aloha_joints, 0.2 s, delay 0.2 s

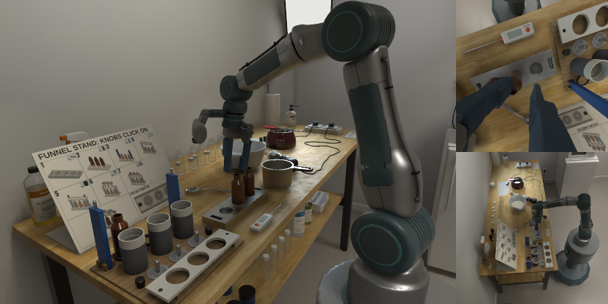R joints 19 10 105 7 61 17, 498 -130 159, 10 8 -99, 62 78 12, 35. Torso joints 107. Base. Camera 29 628 484, 50 -81 -29, -86 -52 -4
[0.324, 0.171, 1.829, 0.118, 1.072, 0.298, 0.39, 0.107, 0.000, 0.000, 0.000]

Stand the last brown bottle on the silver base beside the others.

[0.119, 0.152, 1.855, 0.102, 1.050, 0.572, 0.42, 0.107, 0.000, 0.000, 0.000]
